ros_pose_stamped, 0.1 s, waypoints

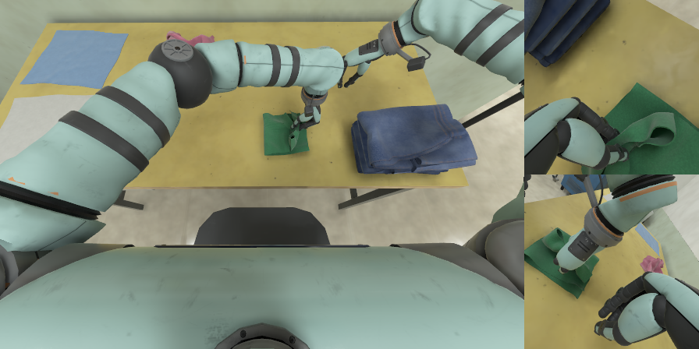R 536 -238 931, 0 -1 -100, 18 98 -1, 4, tips 13 31 105, 18 47 106, 3 48 105. L 451 -111 839, -3 58 -81, -4 81 58, 0, tips 12 -30 105, 18 -42 105, 5 -44 105. Base. Head 0 63. Camera 126 -3 1325, 32 0 -95, 0 -100 0
right_pose: {position: {x: 0.5363, y: -0.2385, z: 0.9306}, orientation: {x: -0.092, y: -0.996, z: 0.003, w: 0.000}}
right_gripper: {position: 0.0041}
right_thumb: {thumb_x: 0.0130, thumb_y: 0.0310, thumb_z: 0.1046}
right_index: {index_x: 0.0181, index_y: 0.0475, index_z: 0.1057}
right_middle: {middle_x: 0.0034, middle_y: 0.0479, middle_z: 0.1051}
left_pose: {position: {x: 0.4509, y: -0.1114, z: 0.8386}, orientation: {x: 0.024, y: -0.952, z: -0.304, w: 0.009}}
left_gripper: {position: 0.0000}
left_thumb: {thumb_x: 0.0124, thumb_y: -0.0305, thumb_z: 0.1053}
left_index: {index_x: 0.0179, index_y: -0.0419, index_z: 0.1054}
left_middle: {middle_x: 0.0048, middle_y: -0.0436, middle_z: 0.1049}
base: {forward: 0.0000, left: 0.0000, turn_left: 0.000}
head: {pan: -0.001, tilt: 1.100}

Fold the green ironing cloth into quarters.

right_pose: {position: {x: 0.5360, y: -0.2376, z: 0.9311}, orientation: {x: -0.096, y: -0.995, z: 0.003, w: 0.001}}
right_gripper: {position: 0.0031}
right_thumb: {thumb_x: 0.0124, thumb_y: 0.0312, thumb_z: 0.1046}
right_index: {index_x: 0.0178, index_y: 0.0471, index_z: 0.1054}
right_middle: {middle_x: 0.0033, middle_y: 0.0473, middle_z: 0.1054}
left_pose: {position: {x: 0.4507, y: -0.1076, z: 0.8397}, orientation: {x: 0.025, y: -0.966, z: -0.258, w: 0.006}}
left_thumb: {thumb_x: 0.0129, thumb_y: -0.0275, thumb_z: 0.1028}
left_index: {index_x: 0.0179, index_y: -0.0534, index_z: 0.1059}
left_middle: {middle_x: 0.0037, middle_y: -0.0561, middle_z: 0.1049}
base: {forward: 0.0001, left: -0.0002, turn_left: 0.000}
head: {pan: -0.002, tilt: 1.099}
